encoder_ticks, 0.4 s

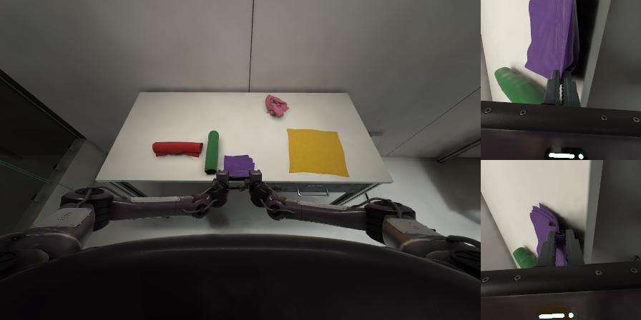R joints 30 32 -91 89 28 -47 -23, 487 -53 911, 74 13 -66, -66 -1 -75, 13. L joints 38 33 -101 90 27 -50 -13, 487 64 912, 74 -11 -66, -67 -1 -75, 3. Torso joints 944. Base. Head 0 58. Camera 124 0 1640, 53 0 -85, 0 -100 0
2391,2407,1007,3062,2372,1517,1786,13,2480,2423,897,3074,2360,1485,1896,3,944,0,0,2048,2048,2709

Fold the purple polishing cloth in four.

2385,2406,995,3063,2394,1517,1777,0,2474,2421,884,3073,2383,1483,1887,0,944,0,0,2048,2048,2708
